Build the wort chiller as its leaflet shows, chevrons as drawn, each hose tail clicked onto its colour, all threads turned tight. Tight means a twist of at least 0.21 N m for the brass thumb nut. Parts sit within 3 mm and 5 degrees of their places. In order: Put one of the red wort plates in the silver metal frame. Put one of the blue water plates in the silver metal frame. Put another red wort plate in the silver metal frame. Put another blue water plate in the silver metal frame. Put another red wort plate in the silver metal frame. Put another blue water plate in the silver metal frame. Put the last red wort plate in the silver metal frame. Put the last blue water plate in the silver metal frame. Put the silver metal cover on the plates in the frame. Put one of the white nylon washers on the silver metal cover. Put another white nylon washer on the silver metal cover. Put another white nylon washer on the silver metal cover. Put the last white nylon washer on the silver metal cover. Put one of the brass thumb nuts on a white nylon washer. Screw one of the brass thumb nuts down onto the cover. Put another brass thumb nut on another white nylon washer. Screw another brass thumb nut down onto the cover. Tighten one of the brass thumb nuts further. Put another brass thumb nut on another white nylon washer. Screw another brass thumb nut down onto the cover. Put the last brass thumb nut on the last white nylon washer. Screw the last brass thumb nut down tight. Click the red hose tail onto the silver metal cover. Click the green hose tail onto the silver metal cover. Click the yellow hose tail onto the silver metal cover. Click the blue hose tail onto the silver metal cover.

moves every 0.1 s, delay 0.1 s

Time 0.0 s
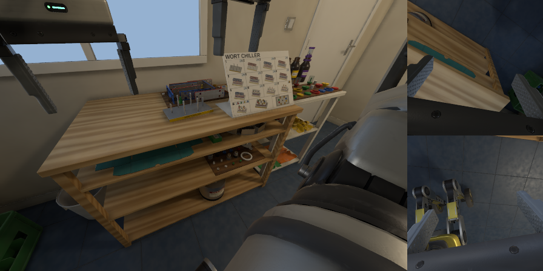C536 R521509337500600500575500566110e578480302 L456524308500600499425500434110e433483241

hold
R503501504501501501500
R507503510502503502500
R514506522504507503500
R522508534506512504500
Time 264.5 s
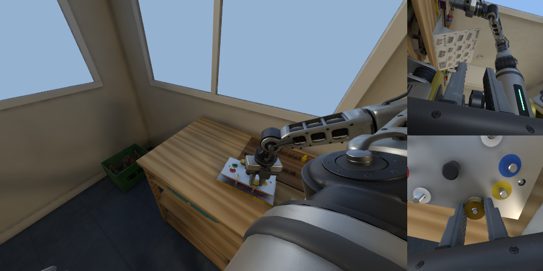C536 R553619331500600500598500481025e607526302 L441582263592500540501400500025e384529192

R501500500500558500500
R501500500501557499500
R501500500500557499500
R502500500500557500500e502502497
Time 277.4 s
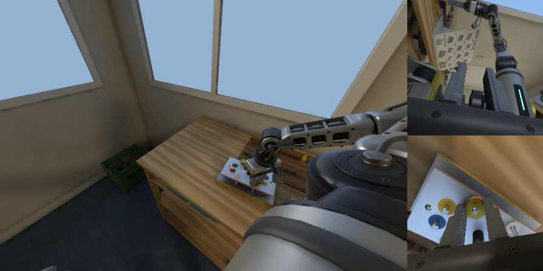C536 R553619331500600500402500479025e608529300 L441582263592500540501400500025e384529192

R501500500500561500500e502504497
R501500500500557500500
R501500500500537500500
hold
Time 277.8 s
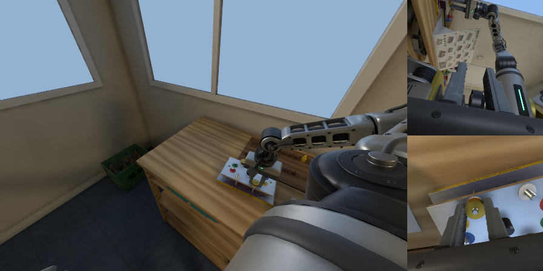C536 R553619331500600500421500561025e609530299 L441582263592500540501400500025e384529192

R501500500500503500500
hold
R501500500500504500500
R501500500500519500500
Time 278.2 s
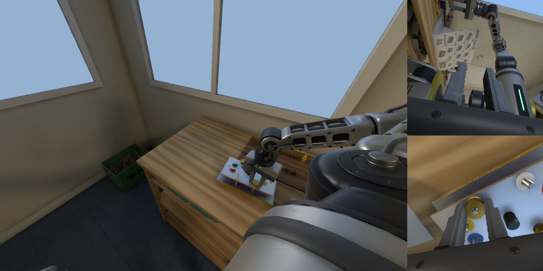C536 R553619331500600500429500570025e609530299 L441582263592500540501400500025e384529192

R501500500500536500500
R501500500500544500500e501504498
R501500500500545500500
R501500500500546500500
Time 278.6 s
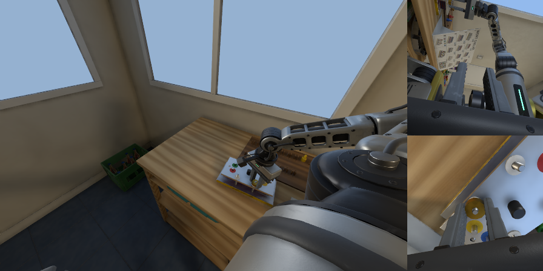C536 R553619331500600500464500593025e609531299 L441582263592500540501400500025e384529192

R501500500500543499500
R501500500500528500500
hold
R500500500500503500500
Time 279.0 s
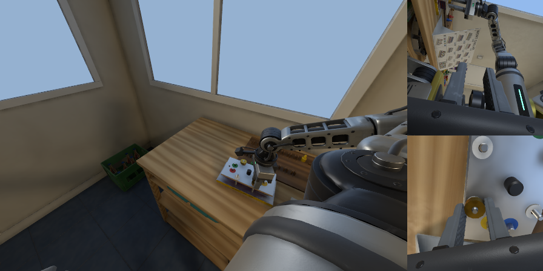C536 R553619331500600500518500598027e609532299 L441582263592500540501400500025e384529192

hold
hold
R500500500500501500511
hold
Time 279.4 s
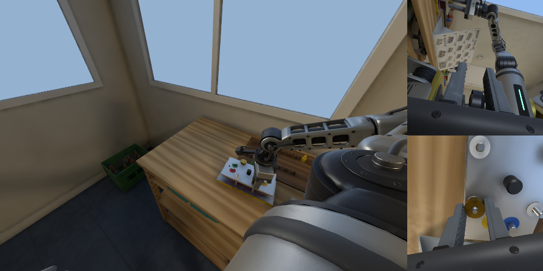C536 R553619331500600500520500598029e609532299 L441582263592500540501400500025e384529192

hold
hold
R500499500
R500495500e502503496
R500490500500499500500
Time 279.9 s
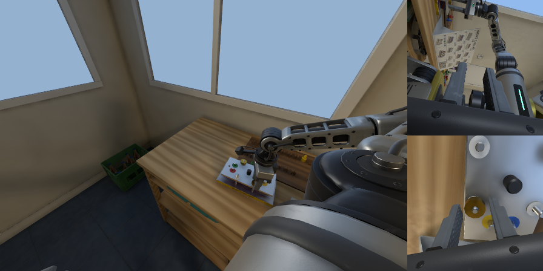C536 R553619331500600500521500598038e609532299 L441582263592500540501400500025e384529192

R500482500500496500500
R499476502500490500500
R499483505500472500500
R499494508500454500500
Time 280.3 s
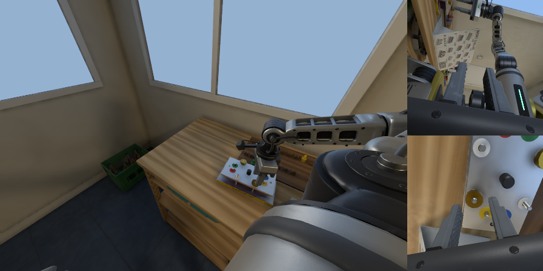C536 R553611331500600500509500600038e610532296 L441582263592500540501400500025e384529193

R498500510499446500500e497500508
R497500510499444500500e497502508
R498500510500444500500e497502507
R498500510500444500500e497501507
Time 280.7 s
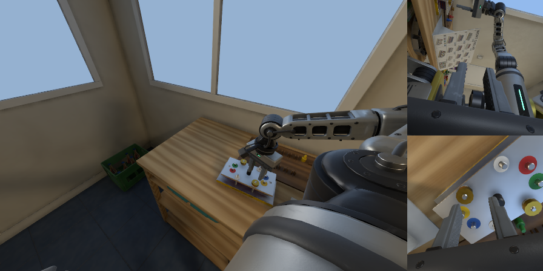C536 R552610335500600499436500576038e609531298 L441582263592500540501400500025e384529192

R498500510500444500500e497500507
R498501509500443500500e496501507
R498500509500443500500
R499500509500444500500
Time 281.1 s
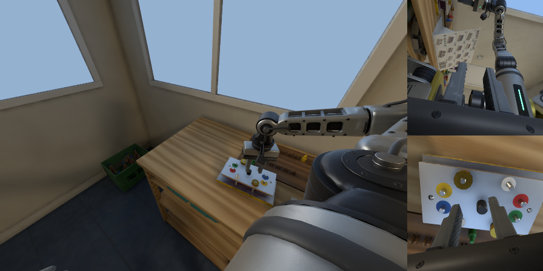C536 R551610339500600500400500504038e608531301 L441582263592500540501400500025e384528192

R499500510500444500500
R498500510500444500500
R498500510500444500500
R498500510500444500500e497504506
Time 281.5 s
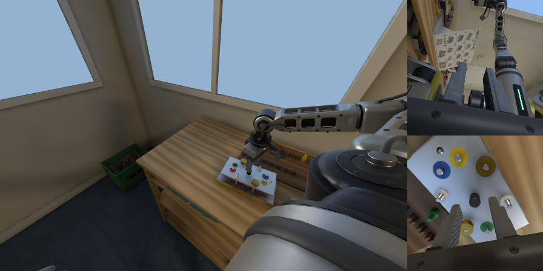C536 R551609344501600500430500429038e606531304 L441582263592500540501400500025e384528192

R498500509500444500500e496505506
R498500510500444500500e498504505
R498500510500443500500e496501506
R498500510500443500500e496500506
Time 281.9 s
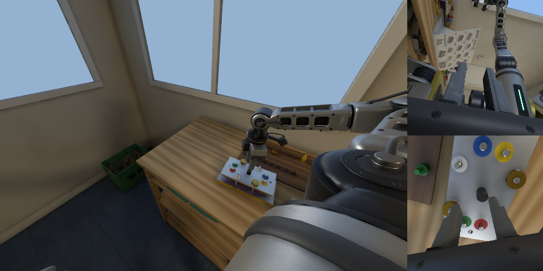C536 R550610348501600500505500400038e605533307 L441582263592500540501400500025e384529192

R498500509499444500500e496501506
R498500510499444500500e497503506
R498500510500444500500
R498500510500444500500
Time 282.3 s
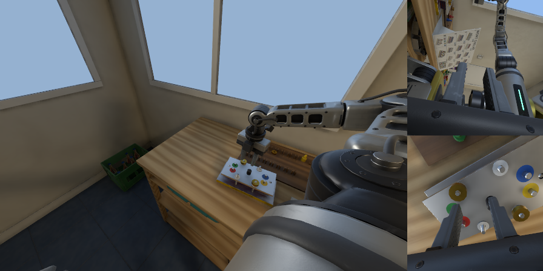C536 R549610352500600500577500437038e603533309 L441582263592500540501400500025e384529192

R499500509500444500500
R498500510500444500500
R498501510500444500500
R498504509500448500500
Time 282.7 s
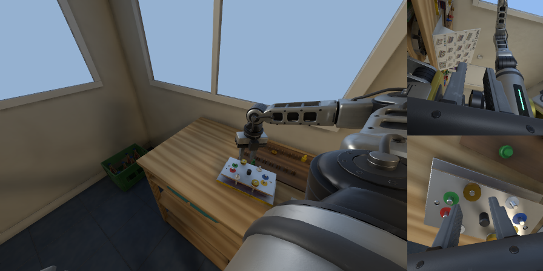C536 R548610356500600500599500514038e601533312 L441582263592500540501400500025e384529192

R499510506500467500500
R500516502500486500500
R501516500
R500513500
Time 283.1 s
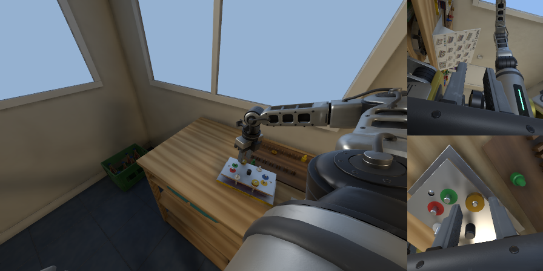C536 R548615358500600500585500553038e599534314 L441582263592500540501400500025e384529192

R500509500
R500506500500500500462
hold
hold
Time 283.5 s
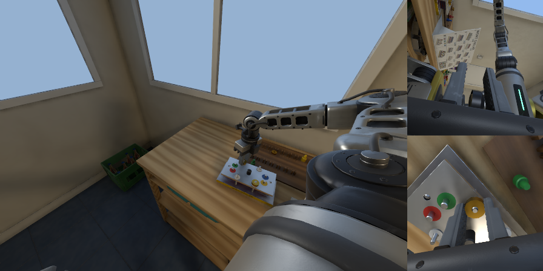C536 R548618358500600500585500553025e599535316 L441582263592500540501400500025e384529192

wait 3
R500501500500524500500
R500501500500547500500
R500501500500557500500
R500501500500557500500
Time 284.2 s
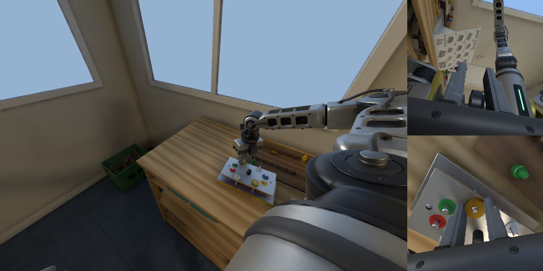C536 R548618358500600500597500522025e599535316 L441582263592500540501400500025e384529192

R501501500500558500500
R501501500500558500500
R501501500500557500500
R501501500500557500500
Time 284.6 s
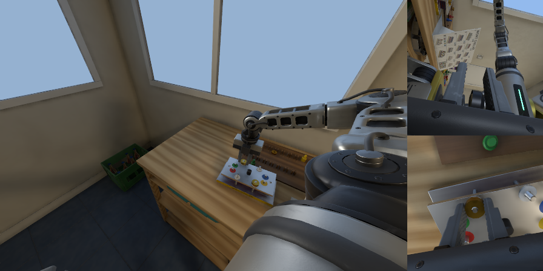C536 R548618358500600500581500442025e598534316 L441582263592500540501400500025e384529192

R501501500500558499500e501503499 Le499500500
R501501500500558499500
R501501500500557500500
R501501500500557500500
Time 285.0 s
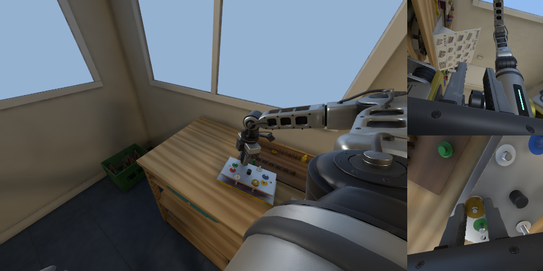C536 R548618358500600500510500401025e599535316 L441582263592500540501400500025e384529192

R501501500500558500500
R501501499500558500500
R501501499500558500500
R501501499500558500500
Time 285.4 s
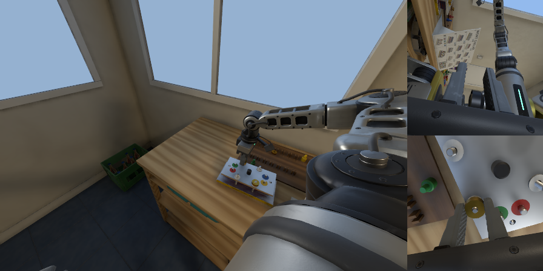C536 R548618358500600500432500426025e599535316 L441582263592500540501400500025e384529192

R501501499500557500500
R501501499500557499500
R501501499500558499500
R501501499500558500500
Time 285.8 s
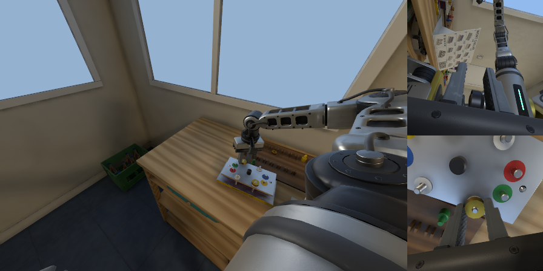C536 R548618358500600500400500502025e598534316 L441582263592500540501400500025e384529192

R501501499500557500500
R500501499500557500500
R500501499500558500500e500504499 Le499500500
R500501499500558500500
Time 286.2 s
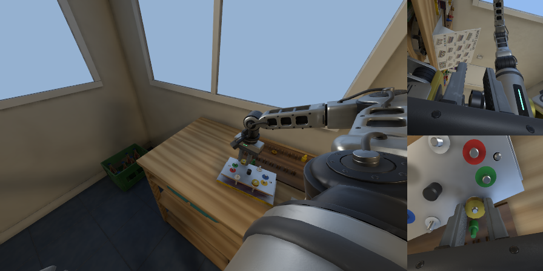C536 R548618358500600500435500576025e598534316 L441582263592500540501400500025e384529192

R500501499500558500500
R500501499500554500500
R500501500500534500500
R500501500500513500500
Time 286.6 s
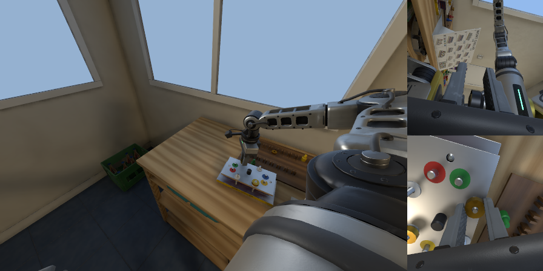C536 R548618358500600500512500599025e599535315 L441582263592500540501400500025e384528192

hold
hold
R500501500500500500510
hold
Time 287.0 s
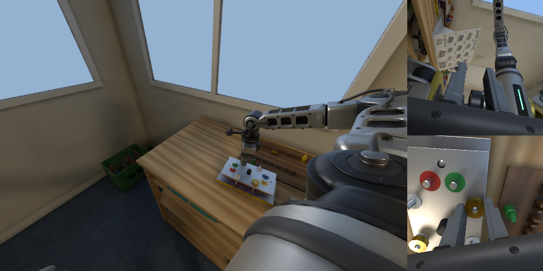C536 R548618358500600500523500597025e599535316 L441582263592500540501400500025e384528192

hold
hold
R500500500500496500500
R500500500500476500500
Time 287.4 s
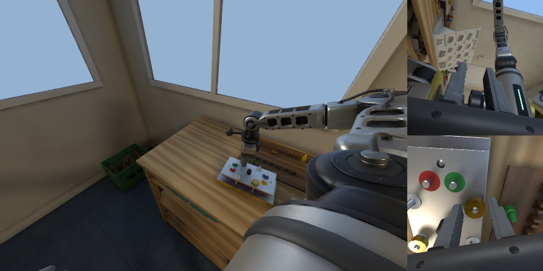C536 R548618358500600500523500597035e599535315 L441582263592500540501400500025e384528192

R500500500500455500500
R500500500500444500500
R500500500500442500500
R500500500500442500500
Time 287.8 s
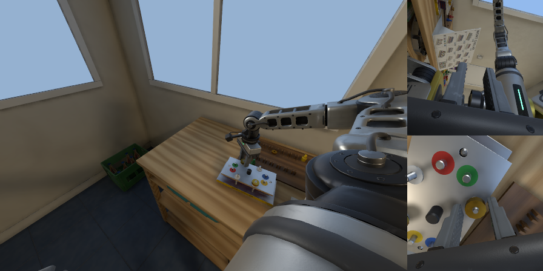C536 R548618358500600500469500595035e599534316 L441582263592500540501400500025e384528192

R500500500500442500500
R500500500500442500500
R500500500500442500500
R500500500500442500500
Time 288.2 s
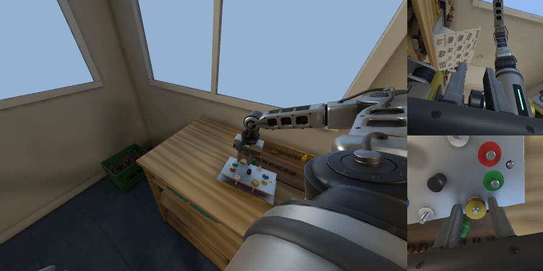C536 R548618358500600500408500538035e598534316 L441582263592500540501400500025e384528192

R500500500500442500500
R500500500500442500500
R500500500500442500500
R500500500500443500500e501503499 Le499500500
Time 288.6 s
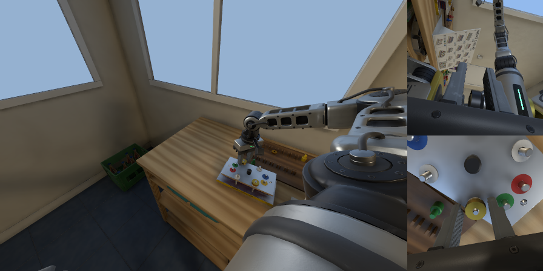C536 R548618358500600500411500455035e598534316 L441582263592500540501400500025e384528192

R500500500500443500500
R499499501500442500500
R500500500500442499500
R500500500500442500500
